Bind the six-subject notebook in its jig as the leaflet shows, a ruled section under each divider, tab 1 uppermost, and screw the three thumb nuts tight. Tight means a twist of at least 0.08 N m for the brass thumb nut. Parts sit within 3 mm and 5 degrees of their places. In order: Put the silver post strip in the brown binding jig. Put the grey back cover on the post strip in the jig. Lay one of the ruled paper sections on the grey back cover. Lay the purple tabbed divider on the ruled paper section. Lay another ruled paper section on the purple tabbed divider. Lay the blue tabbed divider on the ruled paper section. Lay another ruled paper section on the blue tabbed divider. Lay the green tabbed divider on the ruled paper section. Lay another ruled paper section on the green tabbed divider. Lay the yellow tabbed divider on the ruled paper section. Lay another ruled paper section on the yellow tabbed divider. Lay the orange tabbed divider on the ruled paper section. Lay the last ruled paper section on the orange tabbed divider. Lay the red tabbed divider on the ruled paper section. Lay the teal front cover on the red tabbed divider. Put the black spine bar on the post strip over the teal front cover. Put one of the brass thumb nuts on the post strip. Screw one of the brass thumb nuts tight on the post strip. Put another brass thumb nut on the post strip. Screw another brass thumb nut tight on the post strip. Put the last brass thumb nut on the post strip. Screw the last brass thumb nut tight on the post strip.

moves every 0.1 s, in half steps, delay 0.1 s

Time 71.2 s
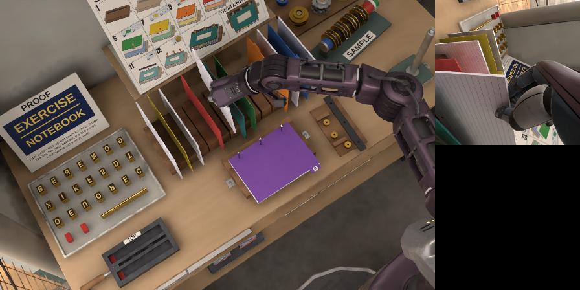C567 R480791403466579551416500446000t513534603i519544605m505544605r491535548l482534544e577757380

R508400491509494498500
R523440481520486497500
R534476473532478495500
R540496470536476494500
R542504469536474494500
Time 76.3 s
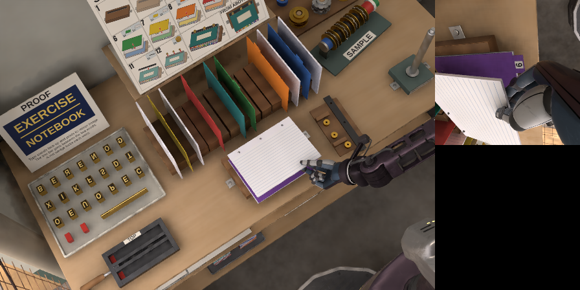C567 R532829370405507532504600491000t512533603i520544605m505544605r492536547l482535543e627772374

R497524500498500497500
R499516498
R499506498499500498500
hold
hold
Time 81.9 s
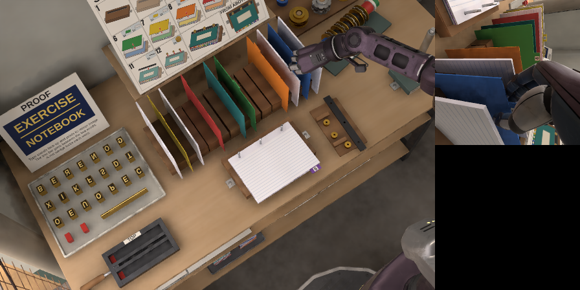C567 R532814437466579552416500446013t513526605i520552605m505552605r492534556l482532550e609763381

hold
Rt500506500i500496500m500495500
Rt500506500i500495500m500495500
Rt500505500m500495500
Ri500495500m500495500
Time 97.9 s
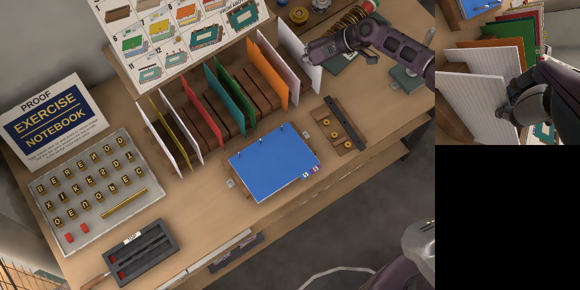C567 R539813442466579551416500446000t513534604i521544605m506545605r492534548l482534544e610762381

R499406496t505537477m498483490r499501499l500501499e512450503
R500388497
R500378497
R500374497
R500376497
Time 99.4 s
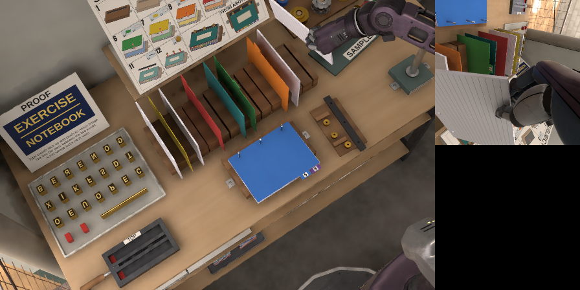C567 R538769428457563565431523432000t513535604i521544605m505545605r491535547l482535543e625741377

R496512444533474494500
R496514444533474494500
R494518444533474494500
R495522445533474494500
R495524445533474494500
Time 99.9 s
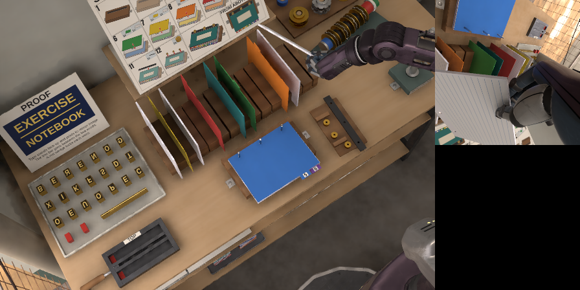C567 R537772414445545570449548429000t513534604i521544605m506545605r491536547l482535543e631743375

R495526445535474495500
R495528445535474495500
R495530445533474494500
R496532447533476494500
R496534447533476494500
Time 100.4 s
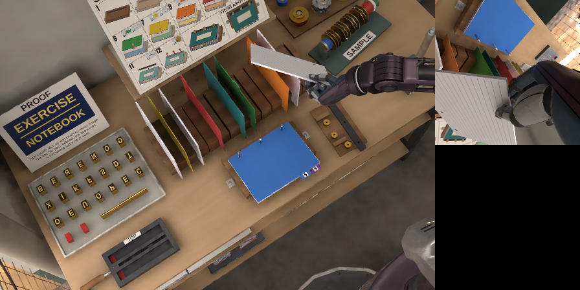C567 R535778402432528568466569436000t513534604i521544605m506545605r491536547l482535543e635746373

R496536447533474494500
R495536445533474494500
R493538447535474495500
R493542447535474495500
R495546448533474494500
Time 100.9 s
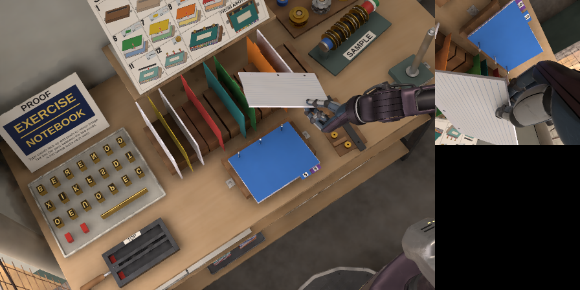C567 R534786390420514558481586453000t513534604i521544605m506545605r491536547l482535543e637749372

R496550447535474493500
R495556448533476494500
R495568453532478495500e481530508
R496578460528480496500e479532509
R497586464523482497500
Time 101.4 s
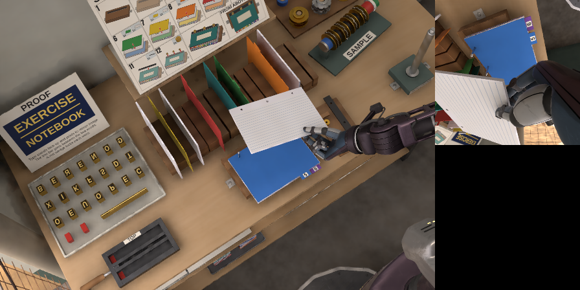C567 R533799378410505544493597475000t513534604i521544605m506545605r491536547l482535543e634755374

R496586470520486497500
R496584472518488496500
R497578477516488498500
R499562483
R500544490504496499500
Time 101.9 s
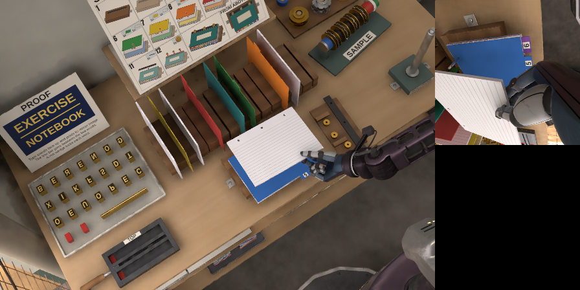C567 R532818370406501533498599490000t513534604i521544605m506545605r491536547l482535543e628766375

R499522496
hold
hold
hold
hold
hold
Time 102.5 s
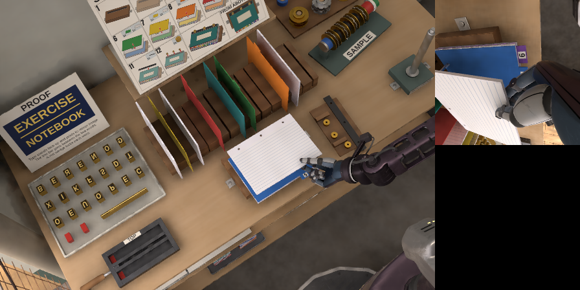C567 R532824369405501531498600492000t513534604i521544605m506545605r491536547l482535543e627769375

R499498498503500500500
R498498501
hold
R499500498
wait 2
R499510498498498504500
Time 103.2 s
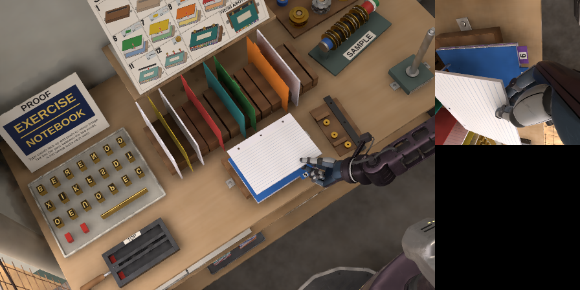C567 R532824370405501531498600493000t513534604i521544605m506545605r491536547l482535543e627769375

R500520500497496505500
R500526500497496505500t504536477m498483489
R500520497
R499512498500494503500
R499506498501490502500
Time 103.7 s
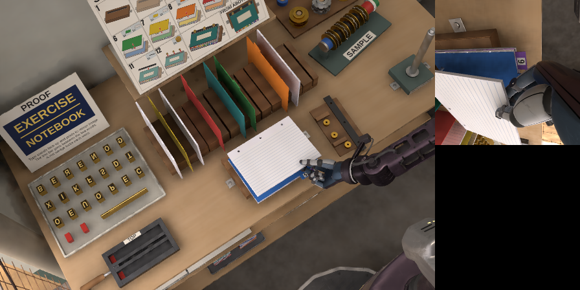C567 R532829370404498529496599491000t512534604i521544605m505545605r491536547l482535543e627772374

R499502498500502500500
R499500496500516497500
R499498496498514494500
R499498498497500492500
R498508501492492493500
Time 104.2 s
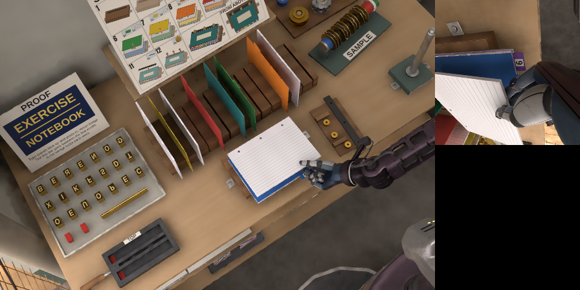C567 R532829370406500533497599490000t512534604i521544605m505545605r491536547l482535543e626773374

R498520501492494493500
R497518500495498497500
hold
R499502498
hold
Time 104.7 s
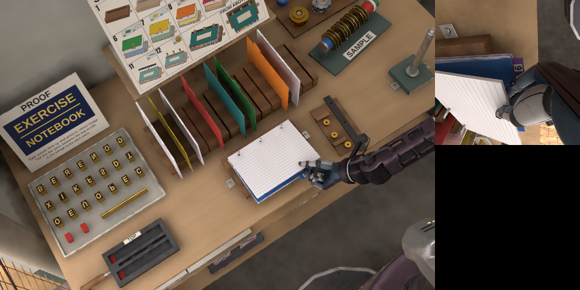C567 R532832370405505529501599486000t512534604i521544605m505545605r491536547l482535543e625772375

hold
Rt504534480i494481490m498484491
Rt502518492i497491496m499492496
R499498498t500499500i500501500m499500500
R499496498t500498500i500503500m500502500
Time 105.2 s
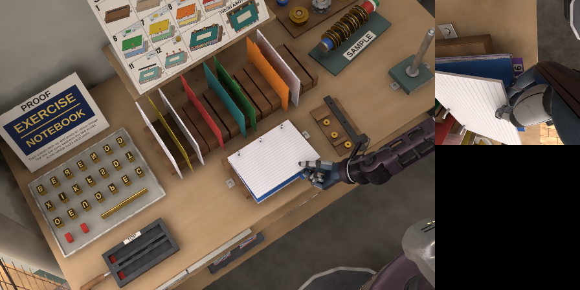C567 R532832370405505529501599486000t512534605i521544605m506545605r491536547l482535543e625772375

R499494498t500497500i500504500m501505500
R500494497t500494499i501507500m501508500r500500501l500499502
R502494496i500506500m500509500r500497503l501498503
R510500487t500496500m500509500r500498505l501498505
R518504478t500499500i499501500m500507500r500499503l500500503
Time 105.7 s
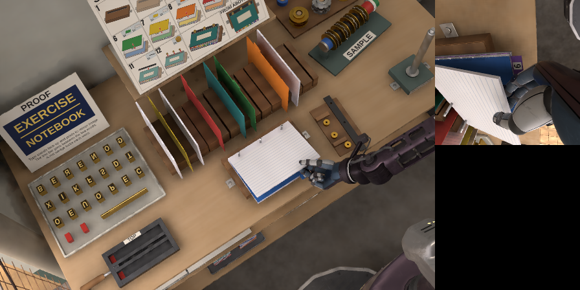C567 R532831369405505530501599486013t512526604i521552605m505552605r491534549l482534545e626771375

R525502470r500500502l500500502
R525492470m500501501r500500502l500500501
R517476476m500496501l500500501
R506460488497502500500r500500502l500500501
R491460505488508502500m500496500r500500502l500500501
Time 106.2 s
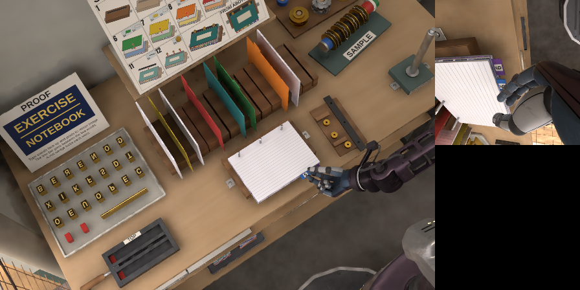C567 R537829364405505530501599486015t512526604i520552605m505555606r491534553l482533548e630771373

R479468519480516503500
R470476529471524505500l501500501
R465476533468526505500r500500501
R465474533467528506500
R465474533465526505500
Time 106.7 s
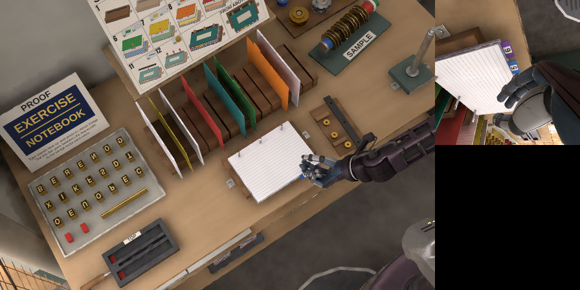C567 R532822370410509543494594468014t512526604i520552605m505552605r491534555l482533550e628767375

R465472533465528505500
R465472533465528505500
R465472533467528506500
R463474534467526506500
R463474534467526506500
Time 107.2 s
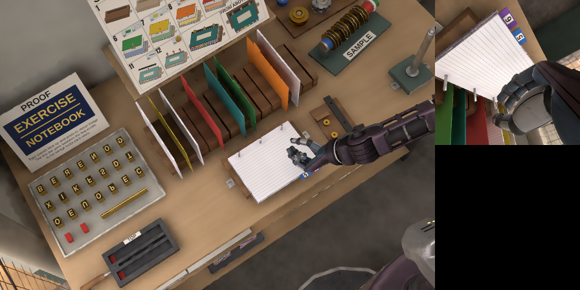C567 R524816378421519558480582446014t512526604i520552605m505552605r491534555l482533550e622764378

R465474533465528505500e469476512
R466472535465528505500
R466472535467528506500
R465472536467526506500
R465472536467526506500
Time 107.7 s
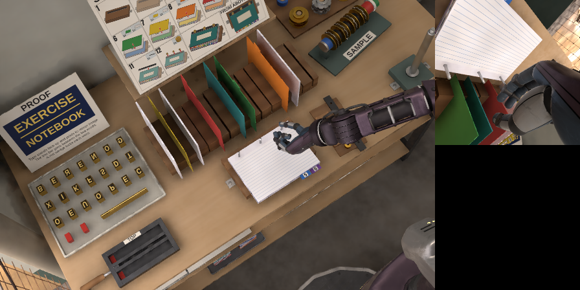C567 R517811387433534567463563431014t512526604i520552605m505552605r491534555l482533550e615760380

R465472536467526506500
R466472535467528506500
R466472535465528505500
R466472535465528505500
R465472536465528505500
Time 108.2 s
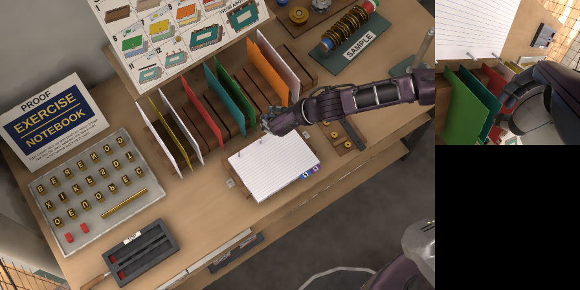C567 R509805396446550568445541427014t512526604i520552605m505552605r491534555l482533550e608756382

R465474536467528506500
R465480536467526506500
R466484537467526506500
R466490537467526506500
R467496536467528506500
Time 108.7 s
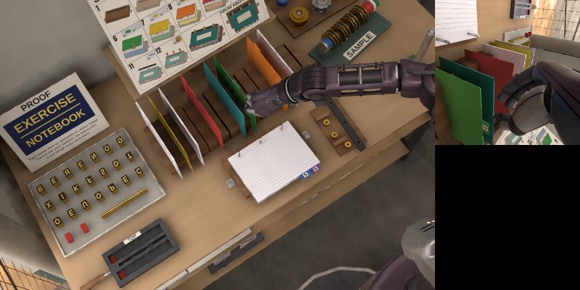C567 R501801405458567562428518433014t512526604i520552605m505552605r491534555l482533550e599754383

R466504535468528505500
R469516532471526505500
R477536523480518503500
R489552512488510502500
R497558502
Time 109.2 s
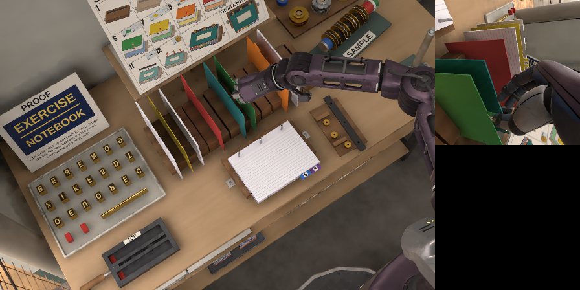C567 R495804412466578553417501445014t512526604i520552605m505552605r491534555l482533550e590758382

R499554498e493524495
R499534498
R499516496
hold
hold
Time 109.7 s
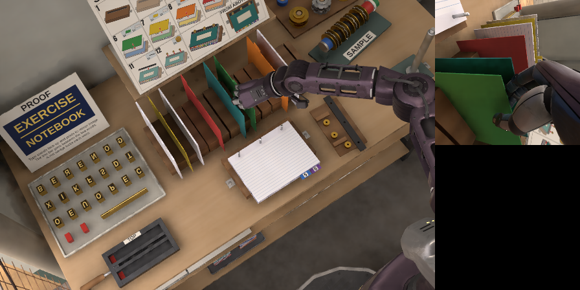C567 R494814413467579552416500446014t512526604i520552605m505552605r491534555l482533550e587763381

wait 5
Rt500504500i500495500m500495500
hold
Rt500504500i500494500m500494500
Rt500504500i500494500m500494500
Rt500504500i500494500m500494500
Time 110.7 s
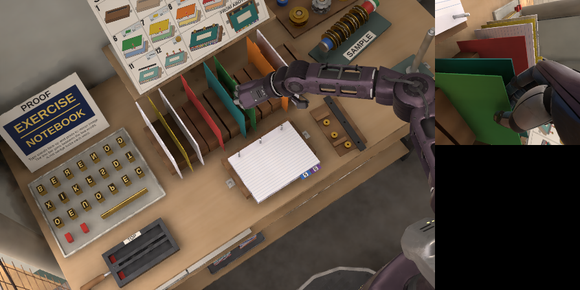C567 R495814413467579552416500446005t513529604i520548606m505547606r491534555l482533550e588763381

Rt500504500
Rt500501500m500499499
R500498497t502514494i497492496m499493495r500500499
Rt504528485i496486493m498487491r500500497l500500498
Rt506536477i494482490m498483489
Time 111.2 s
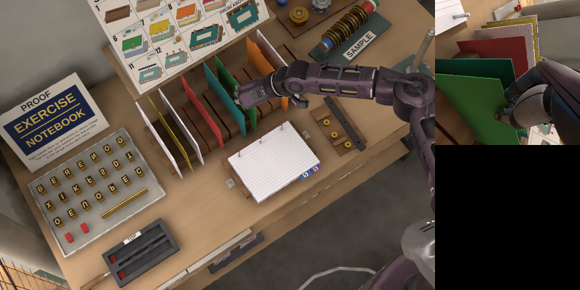C567 R495814413467579552416500446000t512531605i520543606m506543606r491534555l482533550e588763381

Rt506534478
Rt506533479i497481490r500500498l501500498
R499496496t505533479i495482490m498483489r500500498
R500494497r500500498l501500498
R500490497
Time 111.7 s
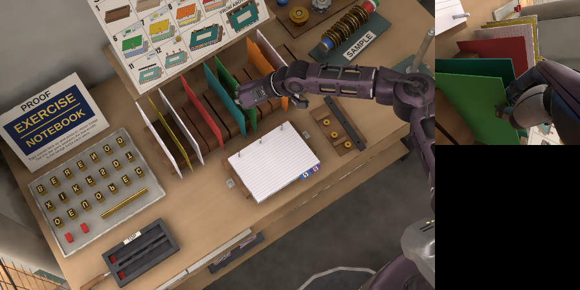C567 R495814413467579552416500446000t513534603i520542605m505542605r492534552l483533547e588763381

R500482497r500500498l500500498
R500458497
R500432497
R500402497r500501498l500501499
R500386497500500500500
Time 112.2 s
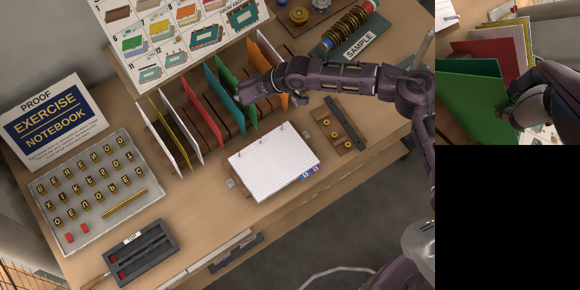C567 R495807413467579552416500446000t513534604i520542605m505542605r492533549l482533544e589760382

R499374496
R499374496e502434499
R501378494502498499500
R505392491506494498500
R512424480515486496500
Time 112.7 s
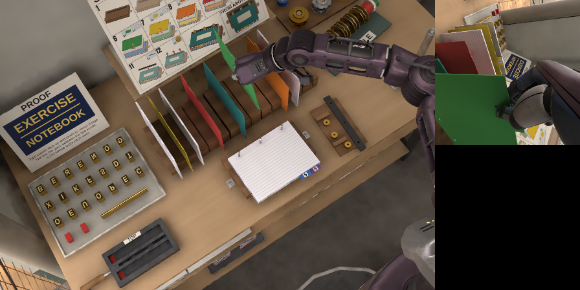C567 R495780413467579552416500446000t513534603i520542605m505542605r492534548l482534544e590746382

R522460470526478494500
R528484465532472492500
R530496464532472492500
R530500464532472492500
R529506462532470492500
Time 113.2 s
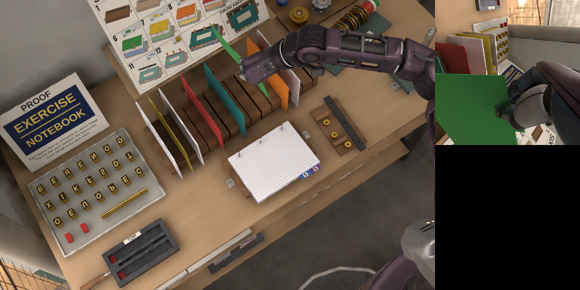C567 R499769407461570560426515434000t513534603i520542605m505542605r492534548l482534544e596741382

R530508464532470492500e537494499
R530512464534470491500
R530514464534472491500
R529516462532472492500
R530518464532472492500
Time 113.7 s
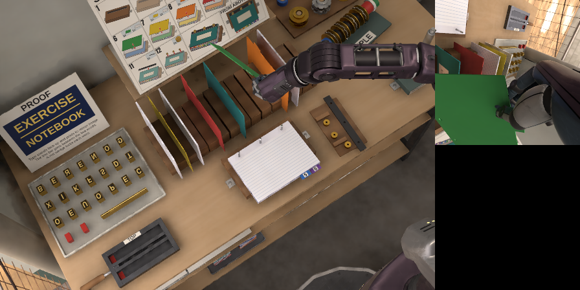C567 R506771399450555566445539426000t513534603i520542605m505542605r492534548l482534544e604740382

R530520464532470492500
R528524465534470491500
R528526465531472491500
R528528465531472491500
R529530466532472492500
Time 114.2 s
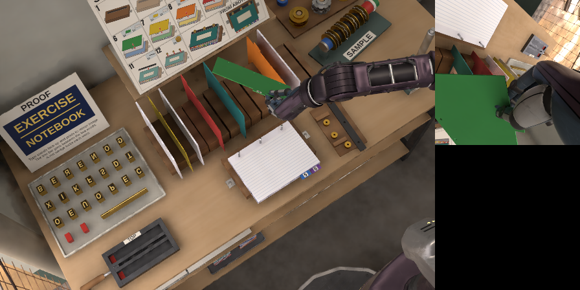C567 R512776392437541566465561429000t513534603i520542605m505542605r492534548l482534544e612742381

R529532466532470492500
R529532466532470492500
R529534466532472492500t504533480i495483491r500501499l500501499
R529538466534472491500
R528540468534472491500
